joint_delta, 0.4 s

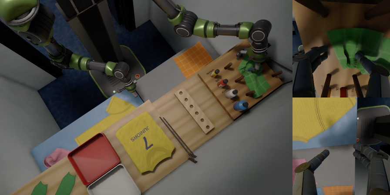R joints -42 -14 112 152 68 47, 366 -27 112, 0 0 -100, -100 1 0, 60, tips 0 -39 145, 12 38 147, -12 38 147. L joints 33 42 79 22 -87 150, 651 543 368, 0 0 -100, 100 -5 0, 69, tips 0 44 145, 12 -41 147, -12 -42 147. Torso joints 679. Base. Camera 664 -109 1376, -16 10 -98, 57 82 0

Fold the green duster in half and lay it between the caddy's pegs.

R500501499500500500501t500500500i500500500m500500500 L504490510502497497499t500498500i500500500m500500500 B500500500
